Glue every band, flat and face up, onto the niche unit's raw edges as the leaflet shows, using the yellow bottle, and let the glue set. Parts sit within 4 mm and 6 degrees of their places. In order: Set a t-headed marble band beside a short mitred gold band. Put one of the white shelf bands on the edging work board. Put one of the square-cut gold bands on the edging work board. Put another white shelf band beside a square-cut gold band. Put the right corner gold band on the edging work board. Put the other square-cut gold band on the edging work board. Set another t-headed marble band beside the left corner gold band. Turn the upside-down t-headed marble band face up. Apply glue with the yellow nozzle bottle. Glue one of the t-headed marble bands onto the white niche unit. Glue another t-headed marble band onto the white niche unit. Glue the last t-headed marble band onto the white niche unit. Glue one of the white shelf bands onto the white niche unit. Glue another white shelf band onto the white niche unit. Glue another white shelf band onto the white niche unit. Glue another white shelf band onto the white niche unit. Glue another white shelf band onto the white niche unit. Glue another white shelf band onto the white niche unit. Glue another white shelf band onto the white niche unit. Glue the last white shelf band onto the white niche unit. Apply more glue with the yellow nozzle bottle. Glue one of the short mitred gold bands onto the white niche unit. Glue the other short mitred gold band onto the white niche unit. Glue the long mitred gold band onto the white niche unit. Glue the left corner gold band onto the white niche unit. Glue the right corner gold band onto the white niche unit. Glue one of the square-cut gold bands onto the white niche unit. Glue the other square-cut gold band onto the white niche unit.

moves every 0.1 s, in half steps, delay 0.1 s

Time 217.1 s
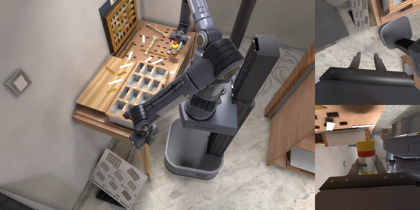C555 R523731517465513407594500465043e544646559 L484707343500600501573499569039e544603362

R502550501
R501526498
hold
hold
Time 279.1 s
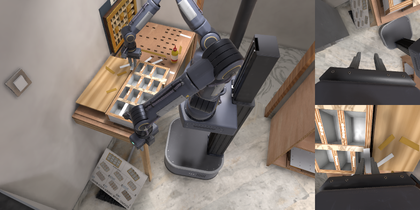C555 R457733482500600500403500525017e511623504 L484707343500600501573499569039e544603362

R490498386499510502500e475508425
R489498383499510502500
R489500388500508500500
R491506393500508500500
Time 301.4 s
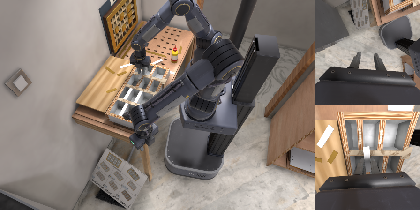C555 R471735467500600501594501467017e522617459 L484707342500600501573499569039e544603362

R491526461
R498518486500502500500
hold
hold
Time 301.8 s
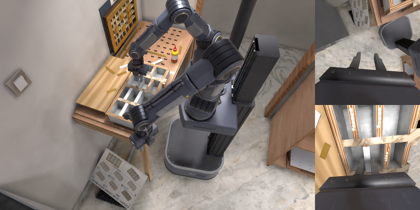C555 R469739462500600501593500464017e520620455 L484707343500600501573499569039e544603362

R502498501
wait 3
R503498503
hold
hold
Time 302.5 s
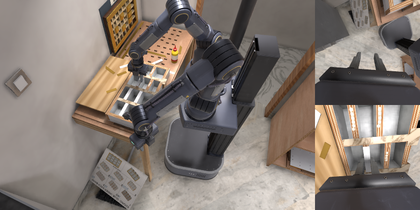C555 R469738462500600500593500464017e520620455 L484707342500600501573499569039e544603362

hold
R501508503500502500500
R500518504
R500516504
R501510503500500500514
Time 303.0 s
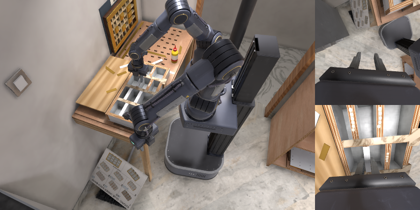C555 R469741462500600501593500463017e518622455 L484707342500600501573499569039e544603362

hold
hold
hold
hold
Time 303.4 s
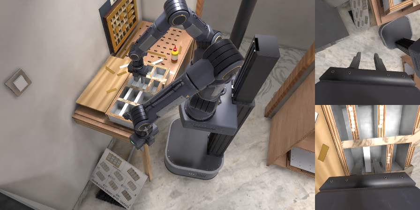C555 R469742462500600501593500463031e518622455 L484707342500600501573499569039e544603362

hold
R508478512499504502500
R512458527499508502500
R523456556498518499500
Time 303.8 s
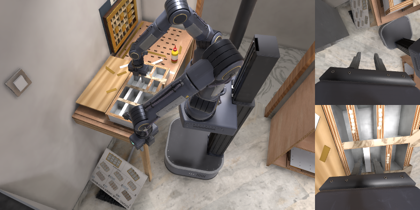C555 R469739464499600500592501461031e519621455 L484707342500600501573499569039e544603362

R533468583498526499500
R539482599500532500500
R542494602502532501500
R544498606500534500500
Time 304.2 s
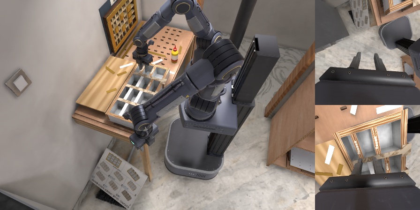C555 R477733483499600500581500442031e524614466 L484707343500600501573499569039e544603362

R544500608500534500500
R542502607501532498500
R541508604501532498500
R537526593500532500500
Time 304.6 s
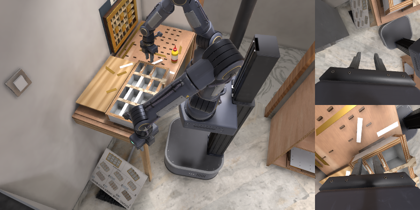C555 R486734505500600500565500424031e522612478 L484707343500600501573499569039e544603362

R533546578502530501500
R520554548502520501500
R511550525500512500500
R504528506500504500500
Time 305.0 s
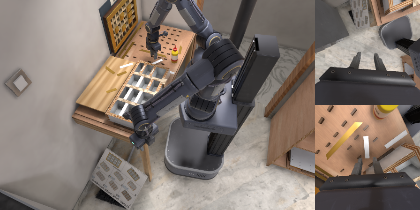C555 R490743516500600500553500415031e516616486 L484707343500600501573499569039e544603362

R504510502
hold
hold
R501520498
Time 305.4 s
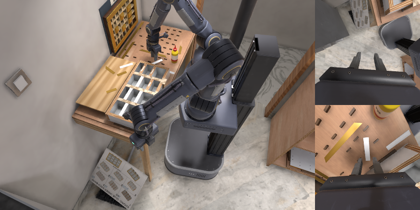C555 R490746517500600500552500414031e514618489 L484707343500600501573499569039e544603362

R501542498
R503550499500502500500
R502542501
R502526501
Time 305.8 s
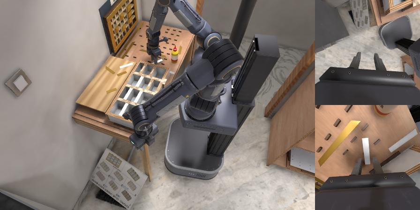C555 R490754516500600500551500414031e509622492 L484707343500600501573499569039e544603362

R502516501
hold
hold
hold
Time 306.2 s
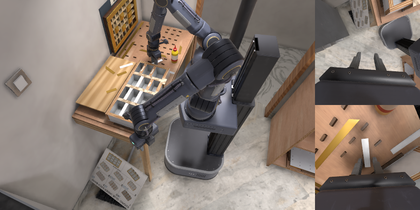C555 R490757516500600500551500414031e506625494 L484707343500600501573499569039e544603362

R502498501500500500482
hold
hold
hold
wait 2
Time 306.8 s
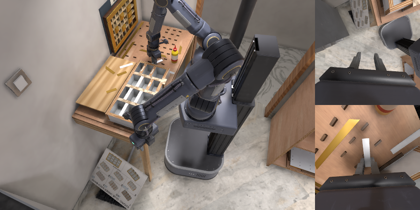C555 R490757516500600500551500414017e506625494 L484707343500600501573499569039e544603362

R502500501500500500494
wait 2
R503482499
R503460499
R501434494500496500500
R501418487500490500500
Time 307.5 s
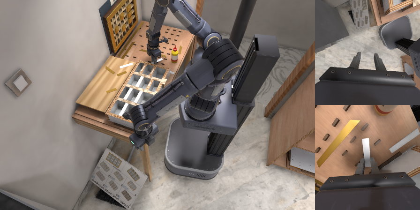C555 R490751516500600500551500414017e511620490 L484707343500600501573499569039e544603362

R499416464500482500500
R496428441500476500500
R491450417500472500500
R491474404500472500500
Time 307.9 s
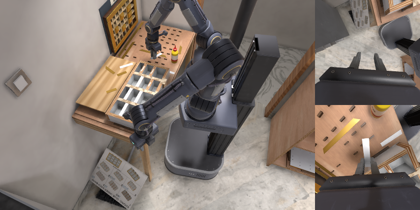C555 R489737509499600500561500421017e522612481 L484707343500600501573499569039e544603362

R490490397501472498500
R489498394500472500500
R490500397498472499500
R492500397498472499500
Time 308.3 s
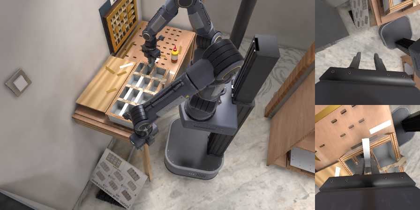C555 R487733488500600501576501435017e528611468 L484707343500600501573499569039e544603362

R490500397497472501500
R490500397499474502500
R489506403500474500500
R491512413500476500500
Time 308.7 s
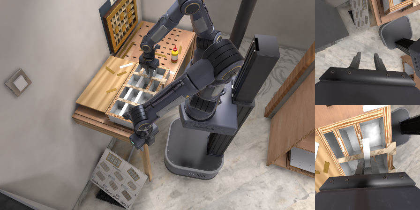C555 R484733466500600500587500452017e531613457 L484707343500600501573499569039e544603362

R494522436498484499500
R498526462497492501500
R499518487
hold
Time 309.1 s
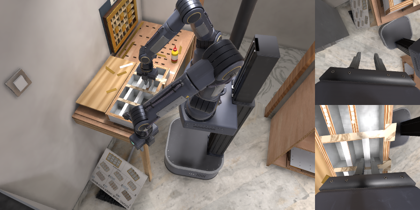C555 R482738451500600501593500463017e530617449 L484707342500600501573499569039e544603362

R504498502500500500500
hold
R501500503
R500508504
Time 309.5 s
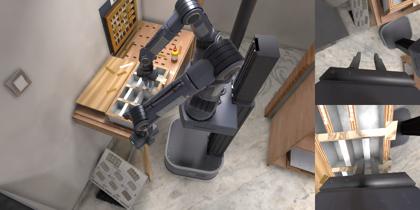C555 R482738451500600500593500463017e529617449 L484707343500600501573499569039e544603362

R500514504
R501514503
R502510501500500500514
hold
